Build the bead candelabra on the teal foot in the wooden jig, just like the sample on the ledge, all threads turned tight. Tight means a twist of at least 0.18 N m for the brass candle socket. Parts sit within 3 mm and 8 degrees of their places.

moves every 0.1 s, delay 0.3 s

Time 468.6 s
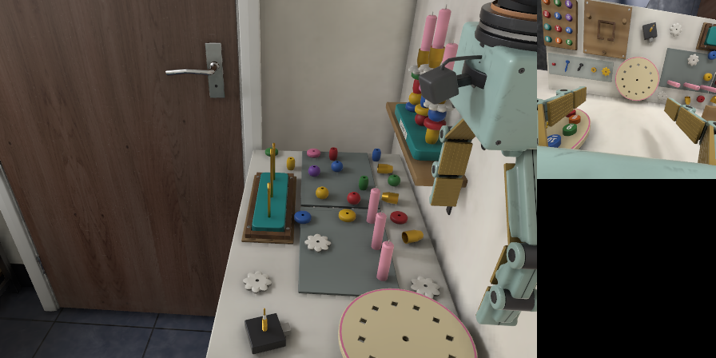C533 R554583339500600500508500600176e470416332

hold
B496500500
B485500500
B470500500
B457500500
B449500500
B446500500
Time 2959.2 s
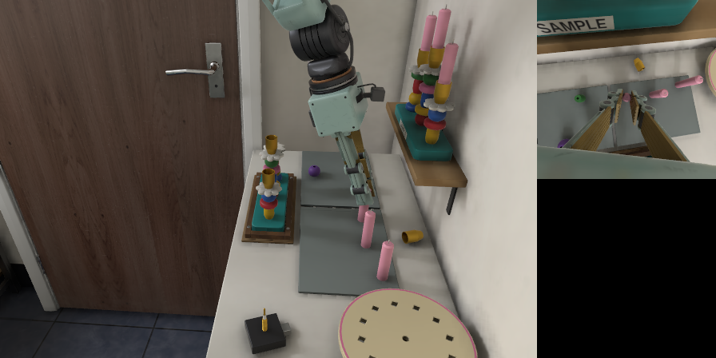C533 R550628436532594488467500406030e453464401

hold
hold
hold
hold
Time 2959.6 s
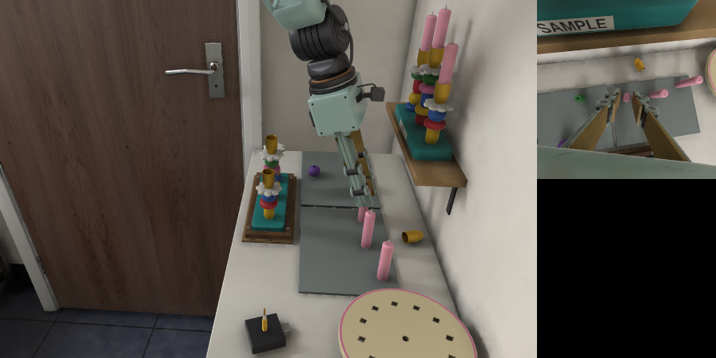C533 R550628436532594488467500406030e453464401

hold
R500483500
R500468500500500500506
R499466500
R500480500
R500492500
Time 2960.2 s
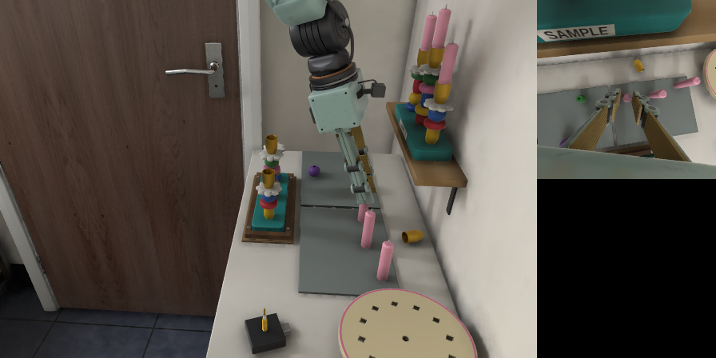C533 R549621436533594489467500406030e451460400

hold
hold
hold
hold
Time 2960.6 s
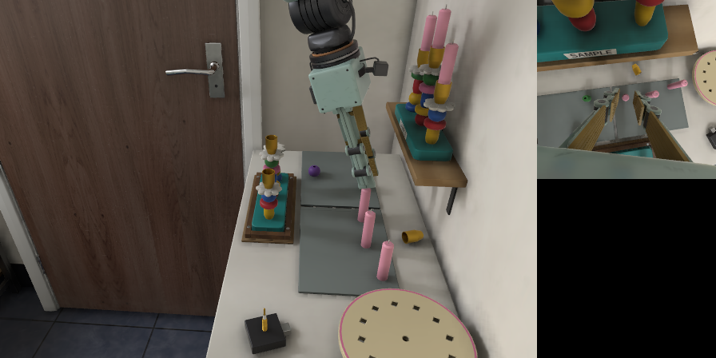C533 R549616436532594489467500406036e449456399

hold
R500516500
R500530500
R501533500
R500522500
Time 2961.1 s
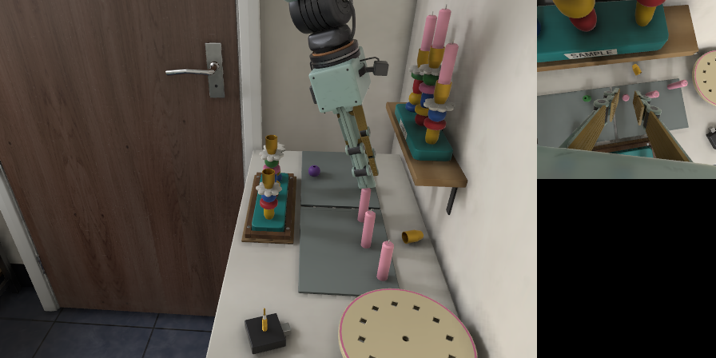C533 R549618436532594489467500406036e450458399

R500510500
hold
hold
R499499500500500500478
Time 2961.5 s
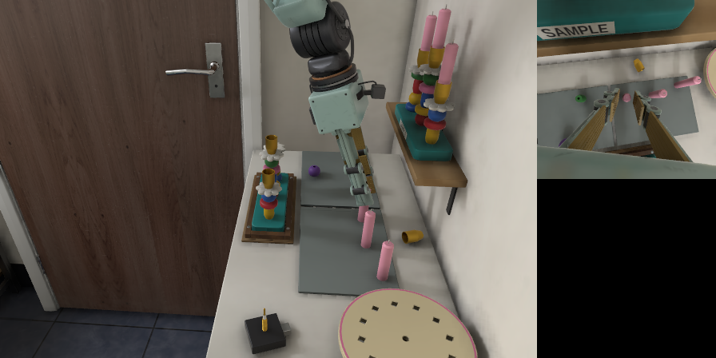C533 R550628436532594488467500406036e453464401

hold
R500500500
hold
hold
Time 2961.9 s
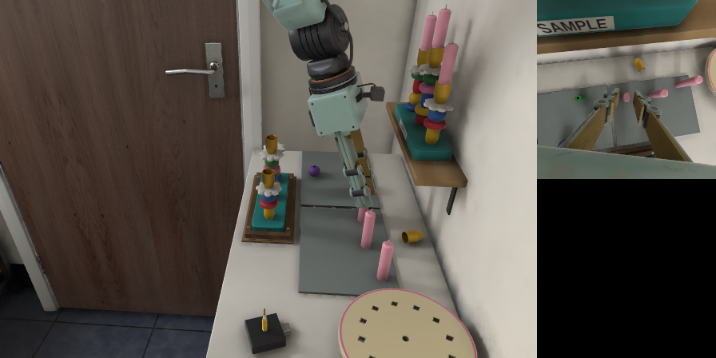C533 R549628436532594488467500406027e453464401

hold
hold
R500500500501500500493
R500500500501500500504
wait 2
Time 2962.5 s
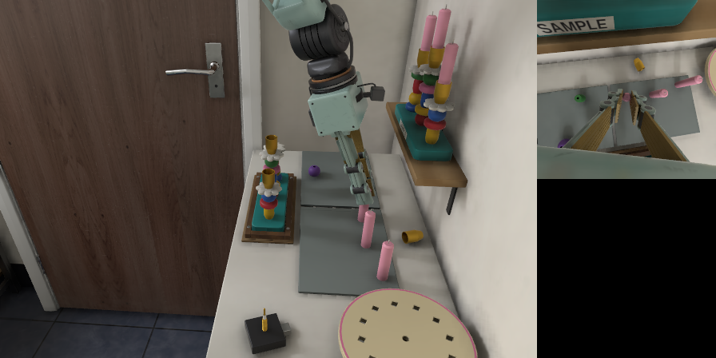C533 R550628436532594488467500406019e453464401

hold
hold
R500491500
R500484500
R499490500
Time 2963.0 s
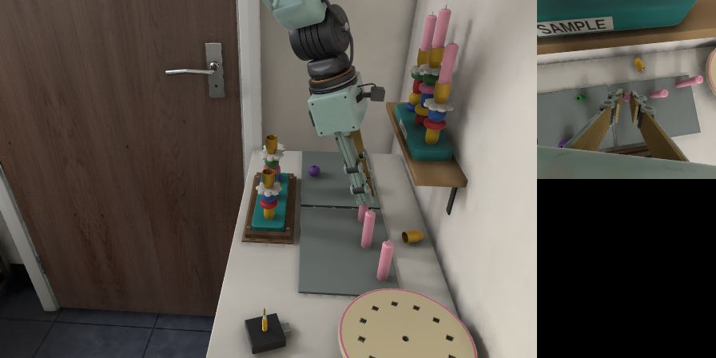C533 R550628436532594489467500406018e453464401

R500504500
R501512500499500500500
R501510500
R500506500
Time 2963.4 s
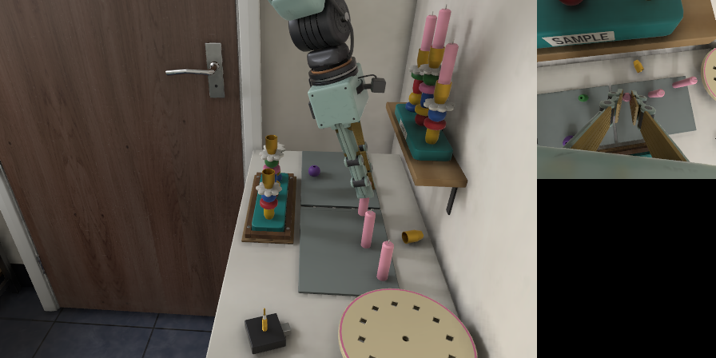C533 R549625436532594489467500406018e452462400

hold
hold
hold
R500501500500500500511
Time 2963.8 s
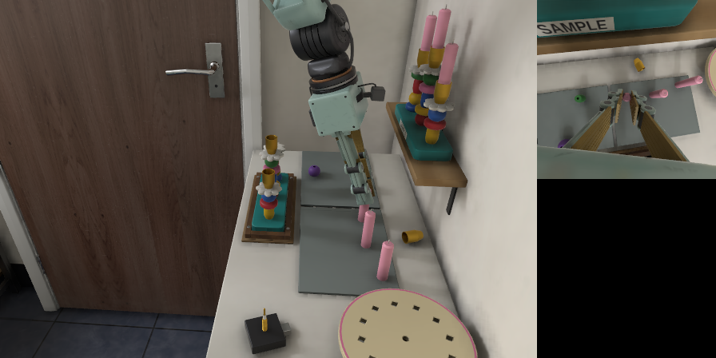C533 R550628436532594488467500406018e453464401

hold
R500500500
hold
hold
hold
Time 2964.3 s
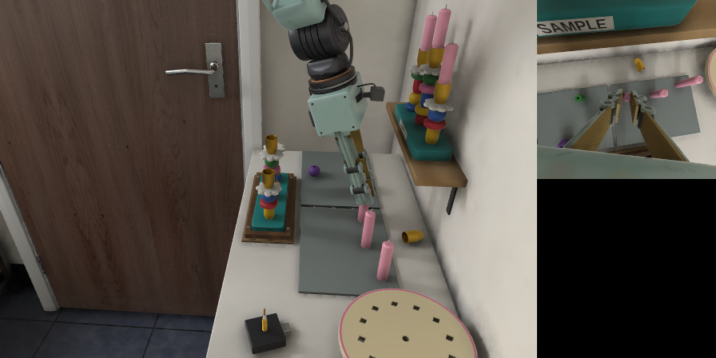C533 R550628436532594489467500406029e453464401

hold
hold
R500483500
R500468500500500500506
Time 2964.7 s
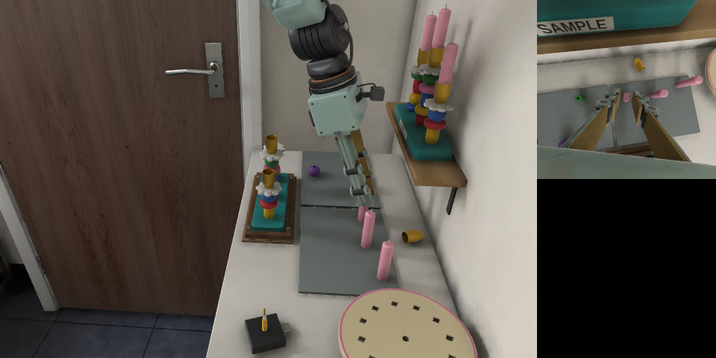C533 R550628436532594489467500406030e453464401

R499467500
R500481500
R500493500
hold
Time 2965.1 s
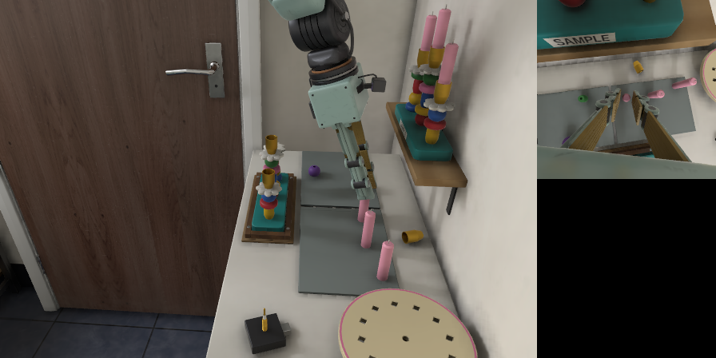C533 R549619436533594489467501406032e449457399

hold
hold
hold
hold
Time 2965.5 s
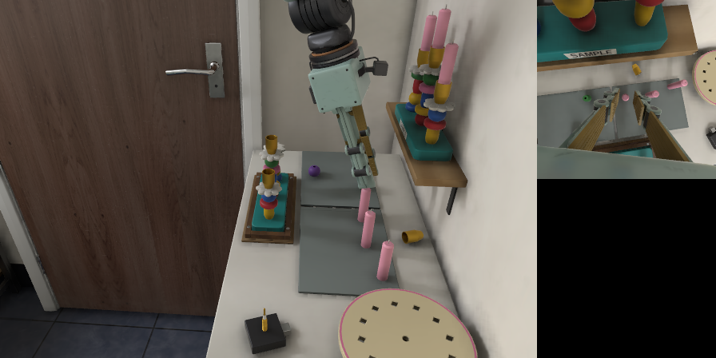C533 R549616436532594489467500406036e449456399

R501515500
R501530500
R501533500
R499522500
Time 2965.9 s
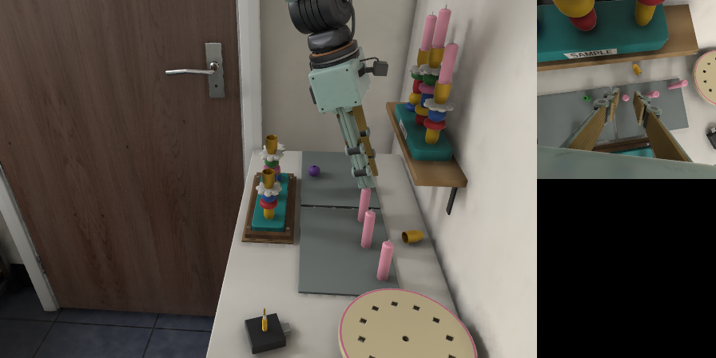C533 R549620436532594489467500406036e449458399

R499510500
R500505500
hold
R500499500500500500478
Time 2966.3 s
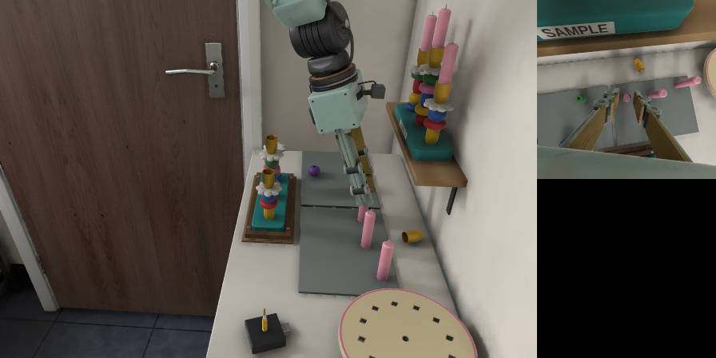C533 R550628436532594488467500406036e453464401

hold
hold
hold
hold
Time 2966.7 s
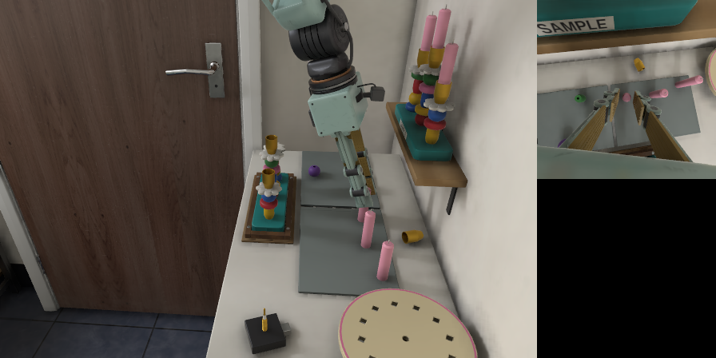C533 R550628436532594488467500406025e453464401

hold
R500500500500500500493
R500500500500500500504
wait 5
R500491500
R500484500
R500490500
R501504500
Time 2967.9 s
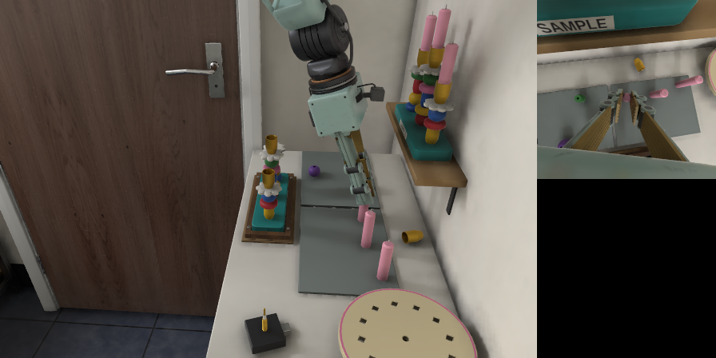C533 R550628436532594488467500406018e452463401

R501512500
R500510500
R500506500
hold
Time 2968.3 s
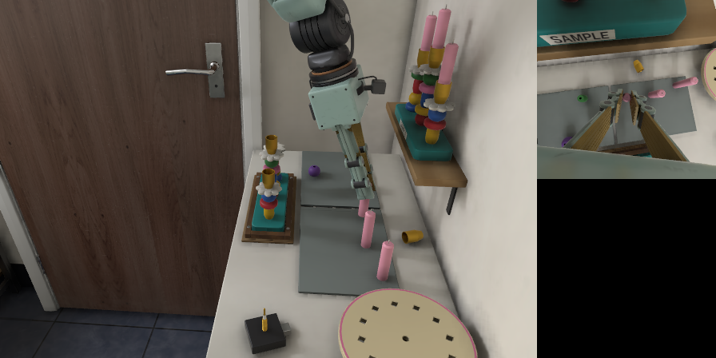C533 R550626436532594488466500406018e452463401

hold
hold
R500501500500500500511
hold
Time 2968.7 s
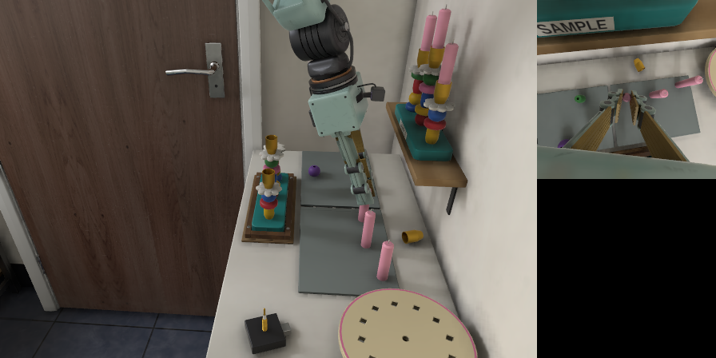C533 R550628436533594488467500406018e453464401

hold
hold
hold
hold
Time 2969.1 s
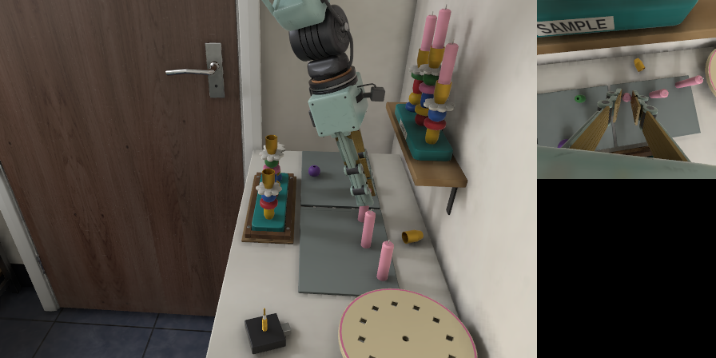C533 R550628436532594488467500406030e453464401

hold
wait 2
R500483500
R500467500500500500506
R499466500
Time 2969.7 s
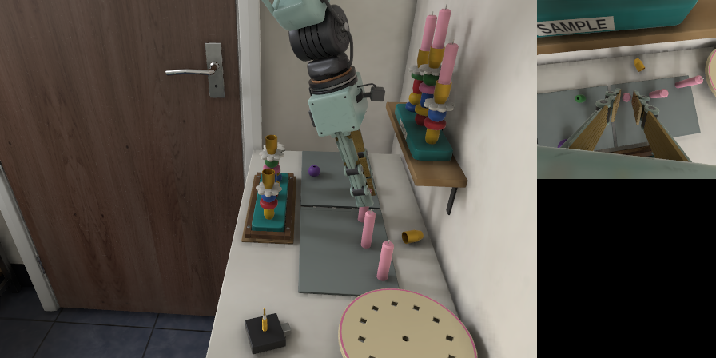C533 R550628436532594488467500406030e453464401

R499480500500500501500
R500493500
hold
hold
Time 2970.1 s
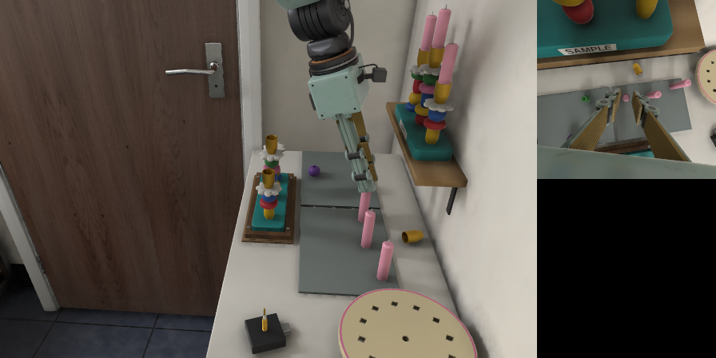C533 R549617436532594489467500406036e449457399

hold
hold
hold
R500516500
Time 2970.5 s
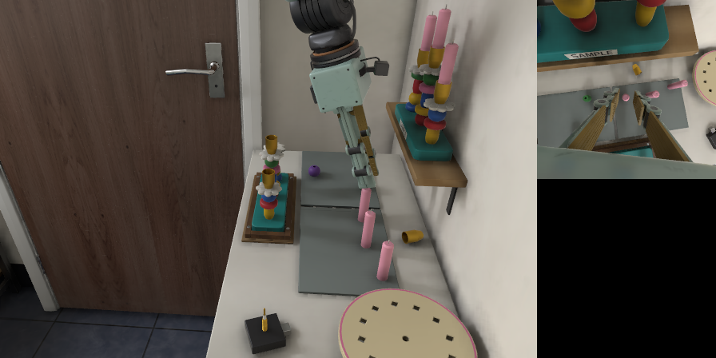C533 R550616436532594489467500406036e449457399

R500530500
R501533500
R499522499
R499510500
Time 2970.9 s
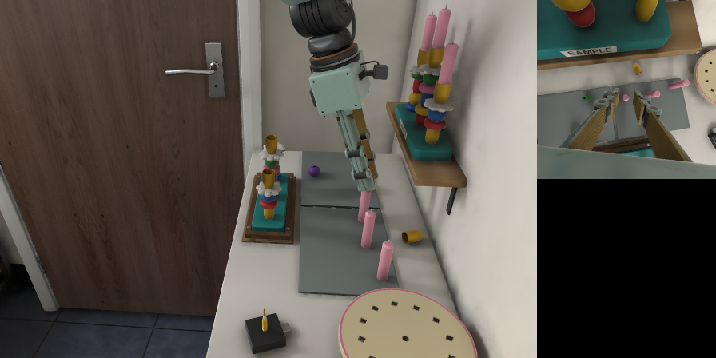C533 R550622436532594488467500406036e451460400

hold
R500500500
R500499500500500500478
hold
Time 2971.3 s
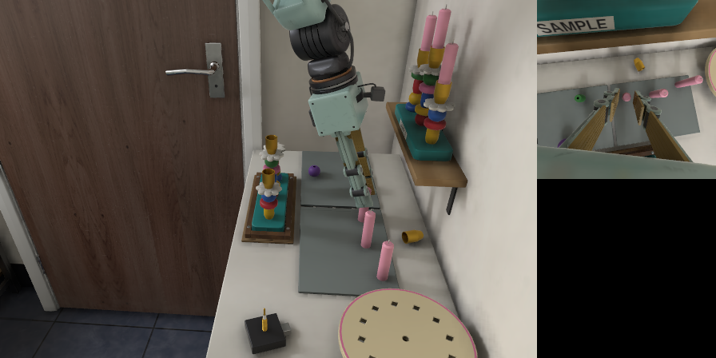C533 R550628436532594488467500406036e453464401

hold
hold
hold
hold
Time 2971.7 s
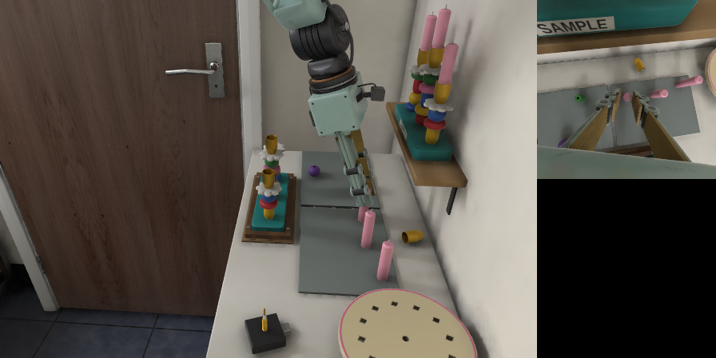C533 R550628436532594488467500406019e453464401

R500500500500500500493
R500500500500500500504
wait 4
R500491500
R500484500
R499490500
R500504500
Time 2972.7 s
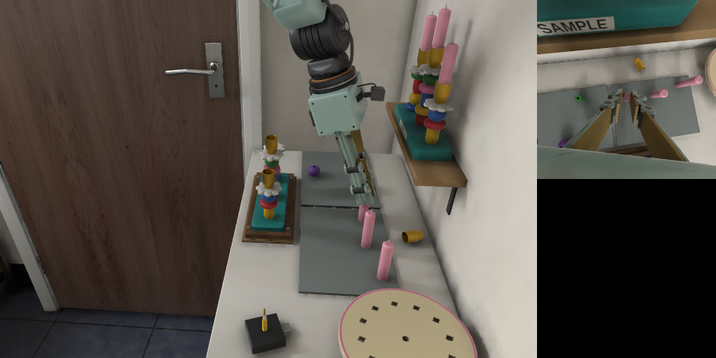C533 R550627436532594488467500406018e452463401

R501512500500500500500
R500510500
R500506500
hold
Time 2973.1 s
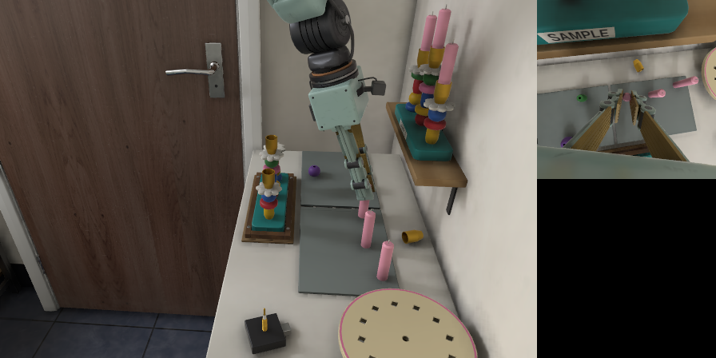C533 R550627436532594488467500406018e452463401

R500500500
hold
R500501500500500500511
hold
hold
